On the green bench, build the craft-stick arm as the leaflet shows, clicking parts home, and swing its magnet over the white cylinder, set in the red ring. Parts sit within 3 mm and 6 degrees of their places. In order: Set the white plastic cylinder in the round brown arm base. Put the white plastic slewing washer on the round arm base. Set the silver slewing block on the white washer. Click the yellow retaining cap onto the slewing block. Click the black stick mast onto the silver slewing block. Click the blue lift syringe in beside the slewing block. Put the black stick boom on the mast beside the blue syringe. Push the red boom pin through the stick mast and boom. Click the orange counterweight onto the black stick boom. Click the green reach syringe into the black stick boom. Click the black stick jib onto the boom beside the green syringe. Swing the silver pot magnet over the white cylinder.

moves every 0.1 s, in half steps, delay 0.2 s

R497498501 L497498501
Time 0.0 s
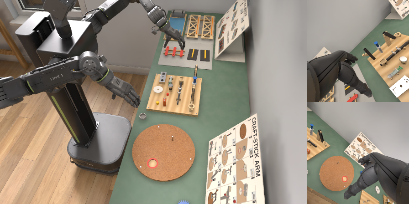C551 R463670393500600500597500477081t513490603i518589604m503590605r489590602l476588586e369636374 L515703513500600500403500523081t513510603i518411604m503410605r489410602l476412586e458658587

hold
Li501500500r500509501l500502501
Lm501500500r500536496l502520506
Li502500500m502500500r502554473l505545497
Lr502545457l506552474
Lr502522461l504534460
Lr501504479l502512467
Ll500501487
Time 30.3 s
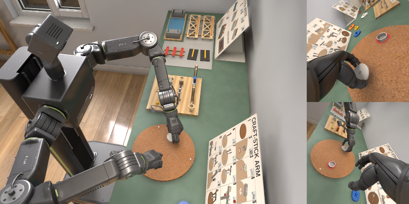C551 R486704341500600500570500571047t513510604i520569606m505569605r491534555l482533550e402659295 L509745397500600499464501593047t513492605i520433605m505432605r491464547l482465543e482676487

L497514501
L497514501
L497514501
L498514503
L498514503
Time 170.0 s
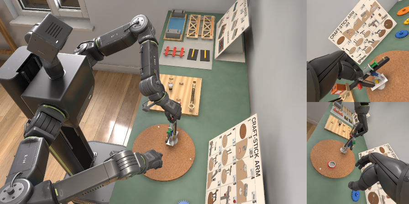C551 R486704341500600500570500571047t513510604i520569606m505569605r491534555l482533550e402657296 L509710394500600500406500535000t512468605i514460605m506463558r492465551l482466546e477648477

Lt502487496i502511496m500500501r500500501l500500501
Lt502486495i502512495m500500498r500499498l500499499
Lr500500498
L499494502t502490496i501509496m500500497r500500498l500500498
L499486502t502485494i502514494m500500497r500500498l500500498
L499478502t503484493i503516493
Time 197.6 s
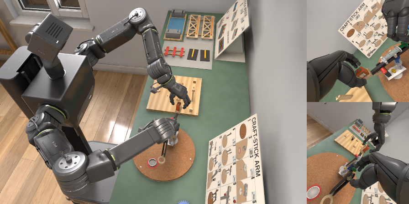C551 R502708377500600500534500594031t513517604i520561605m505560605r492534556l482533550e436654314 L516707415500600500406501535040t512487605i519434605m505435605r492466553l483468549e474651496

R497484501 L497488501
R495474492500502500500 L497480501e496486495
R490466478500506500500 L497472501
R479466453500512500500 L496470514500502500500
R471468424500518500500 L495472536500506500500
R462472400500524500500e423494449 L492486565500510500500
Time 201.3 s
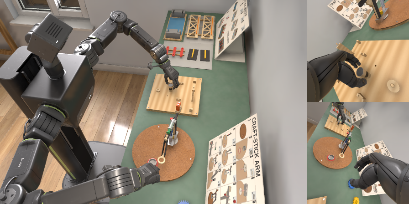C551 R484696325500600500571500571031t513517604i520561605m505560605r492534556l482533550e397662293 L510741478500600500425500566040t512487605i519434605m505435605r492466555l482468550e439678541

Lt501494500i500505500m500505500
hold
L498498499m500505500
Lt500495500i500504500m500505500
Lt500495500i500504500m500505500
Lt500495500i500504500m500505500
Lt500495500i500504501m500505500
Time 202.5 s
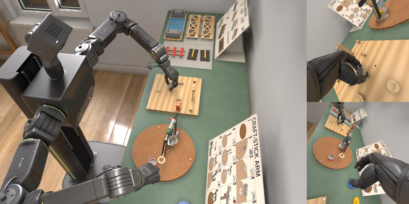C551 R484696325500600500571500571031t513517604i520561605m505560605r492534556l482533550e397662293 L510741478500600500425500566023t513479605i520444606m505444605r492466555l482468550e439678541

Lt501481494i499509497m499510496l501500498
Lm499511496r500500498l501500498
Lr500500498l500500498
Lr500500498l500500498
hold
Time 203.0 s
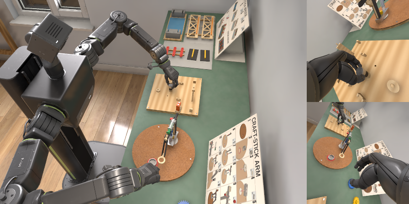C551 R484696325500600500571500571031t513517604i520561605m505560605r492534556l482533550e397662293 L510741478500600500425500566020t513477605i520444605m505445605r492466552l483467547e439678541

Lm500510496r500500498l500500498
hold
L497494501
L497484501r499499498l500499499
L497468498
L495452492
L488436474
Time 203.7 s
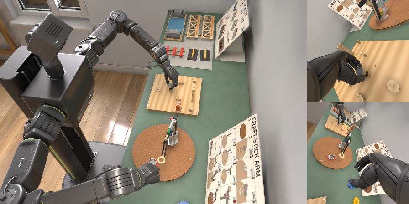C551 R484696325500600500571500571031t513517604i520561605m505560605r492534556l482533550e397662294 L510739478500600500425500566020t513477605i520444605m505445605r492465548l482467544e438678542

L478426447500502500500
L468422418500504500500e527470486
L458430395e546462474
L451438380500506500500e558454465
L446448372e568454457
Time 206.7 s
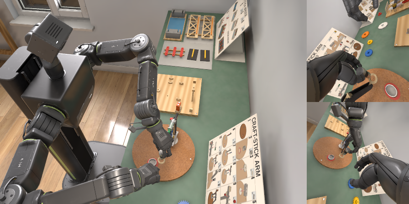C551 R484696325500600500571500571031t513517604i520561605m505560605r492534556l482533550e397661294 L497717361501600500435501576020t513477605i520444605m505445605r491465547l482466543e479657453

hold
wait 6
L500496504
hold
hold
L498498503
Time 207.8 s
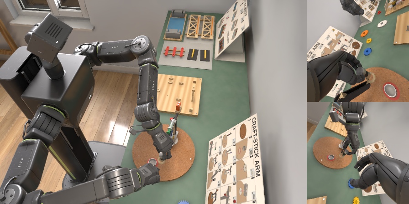C551 R484696325500600500571500571031t513517604i520561605m505560605r492534556l482533550e397661294 L497719361501600500435501576020t513477605i520444605m505445605r491465547l482466543e479658453

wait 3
L495500504499500497500
L491502507
L490502508
L491504507499500497500
L494508506
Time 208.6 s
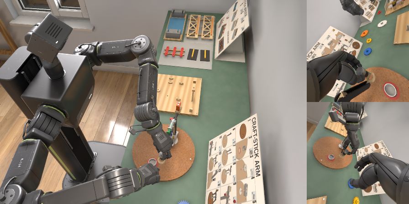C551 R484696325500600500571500571031t513517604i520561605m505560605r492534556l482533550e397661294 L496720361502600499435502576020t513477605i520444605m505445605r491465547l482466543e479658454

L498510503
L498512503
L498514503t501482494i498509497r500499499l500499500
L498514503
L498514503
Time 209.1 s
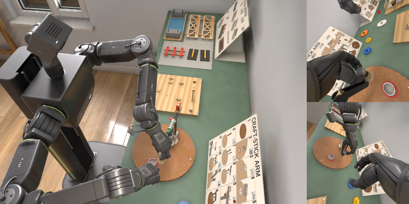C551 R484696325500600500571500571031t513517604i520561605m505560605r492534556l482533550e397661294 L496721362503600499435502576020t513477605i520444605m505445605r491465547l482466543e479659454

L499514502
L499514502
L499514502
L498514503
L496514502
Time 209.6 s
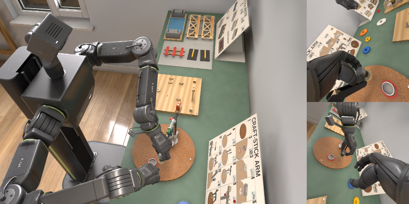C551 R484696325500600500571500571031t513517604i520561605m505560605r492534556l482533550e397661294 L496725362503600499435502576020t513477605i519444605m505445605r491464547l482465543e480661453

L496514502
L497514501
L499514502
L499514502
L498514503
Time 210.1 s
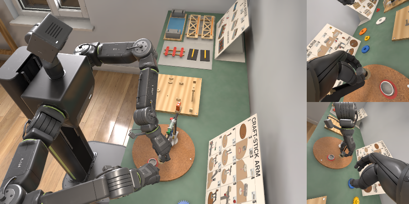C551 R484696325500600500571500571031t513517604i520561605m505560605r492534556l482533550e397661294 L496728362503600499435502576020t513477605i519444605m505445605r491464547l482465543e480662453

L498514503
L498510503
hold
L499502502
hold
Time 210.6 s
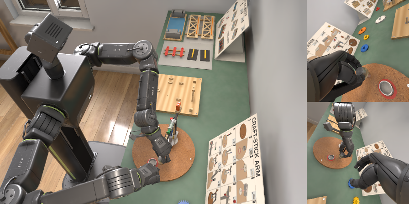C551 R484696325500600500571500571031t513517604i520561605m505560605r492534556l482533550e397661294 L496730362503600499435502576020t513477605i519444605m505445605r491464547l482465543e480664453

hold
hold
L492498505500504500500
L486498508500510500500
L477498512500518500500e502492513
L466498517500526500500
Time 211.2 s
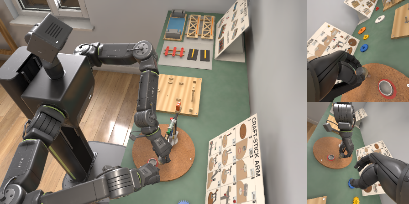C551 R484697325500600500571500571031t513517604i520561605m505560605r492534556l482533550e397661294 L495731362503600499437502577020t513477605i519444605m505445605r491464547l482465543e480664453

L458498524500534500500
L450498529500540500500
L451498531500542500500
L455498532500540500500
L466498526500532500500
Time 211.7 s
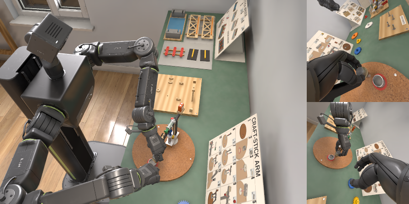C551 R484696325500600500571500571031t513517604i520561605m505560605r492534556l482533550e397661294 L488731366503600499455502589020t513477605i519444605m505445605r491464547l482465543e481663459

L476498521499522502500
L489498510499510502500
L500498500499498502500
L506498494500492500500t500482494l500499500
L510498492500488500500
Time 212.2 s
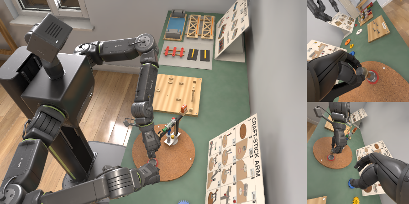C551 R484696325500600500571500571031t513517604i520561605m505560605r492534556l482533550e397661294 L484731369502600498468503595020t513477605i519444605m505445605r491464547l482465543e482663463

hold
L504498498500494500500
hold
hold
hold
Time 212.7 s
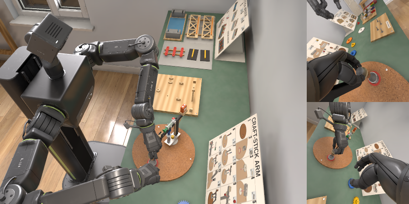C551 R484696325500600500571500571031t513517604i520561605m505560605r492534556l482533550e397661294 L485731367502600498463502593020t512477605i519444605m505445605r491464547l481464543e482663461

L499500502t500491498i500504499m500505498
Lt501500500i500501500m500501500
Lt500501500i500499500m500499500
Lt500501500i500498500m500498500
Lt500501500i500497500m500497500
Lt500502500i500497500m500497500
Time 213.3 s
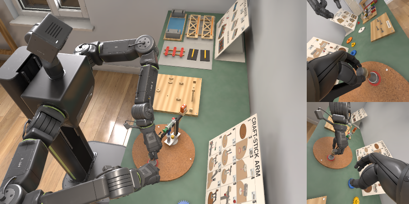C551 R484696325500600500571500571031t513517604i520561605m505560605r492534556l482533550e397661294 L485731367502600498462502593024t513479605i519443605m505443606r491464547l481464543e482663461

Lt500506500i500494500m500494500r500500502l501502502
Lr500501503l500501503
Li500497501r500502506l501502504
Lr500501503l500501502
Ll500500501
Lr500500502l500500501
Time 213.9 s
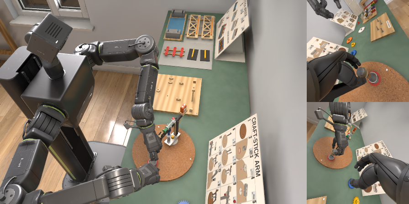C551 R484696325500600500571500571031t513517604i520561605m505560605r492534556l482533550e397661294 L485731367502600498462502593036t512485605i519436605m505437606r492466551l482466546e482663461

L499490502e497488498
L499478502
L498460503r500500502l500500501
L496444502l500500501
L496424502r500500502l500500501
L498402503l501500501
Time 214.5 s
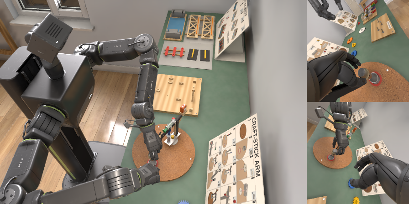C551 R484697325500600500571500571031t513517604i520561605m505560605r492534556l482533550e397661294 L485727367502600498462502593036t512485605i519437606m505437606r492466554l482467548e481659461

L499386502e483444513
L499378502
L496382502l500500501
L496390502
L496404502
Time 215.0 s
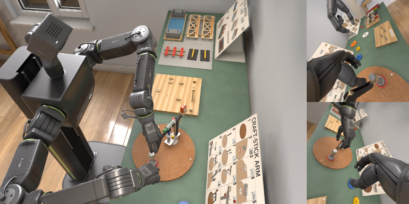C551 R484696325500600500571500571031t513517604i520561605m505560605r492534556l482533550e397661294 L485708367502600498462502593036t512485605i519437606m505437606r492466556l482467549e478650464

L498420503
L498440503
hold
hold
L499494502
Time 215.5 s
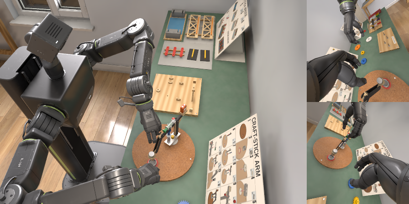C551 R484696325500600500571500571031t513517604i520561605m505560605r492534556l482533550e397661294 L485692367502600498462502593036t512485605i519437606m505437606r492466556l482467550e476645465

hold
hold
hold
hold
hold
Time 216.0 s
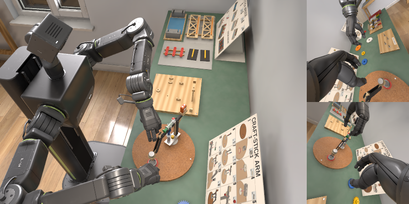C551 R484696325500600500571500571031t513517604i520561605m505560605r492534556l482533550e397661294 L485691367502600498462502593036t512485605i519437606m505437606r492466556l482467550e476645465

hold
hold
hold
hold
hold
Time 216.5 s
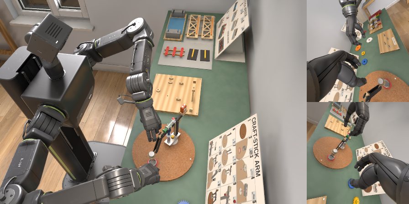C551 R484696325500600500571500571031t513517604i520561605m505560605r492534556l482533550e397661294 L485691367502600498462502593036t512485605i519437606m505437606r492466556l482467550e476645465

done
